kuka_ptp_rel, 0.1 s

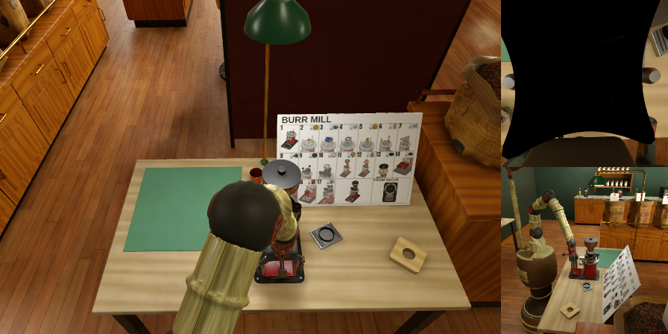R joints 83 4 43 108 2 22 -28, 86 -437 28, 2 -6 -100, -84 -54 2, 113. Torso joints 144. Base. Camera -104 21 1084, 36 -56 -75, -85 -53 -1

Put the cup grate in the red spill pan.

PTP_REL {A1 0.03, A2 -0.34, A3 -0.25, A4 0.14, A5 -0.02, A6 0.44, A7 0.01}
GRIP(117.8)
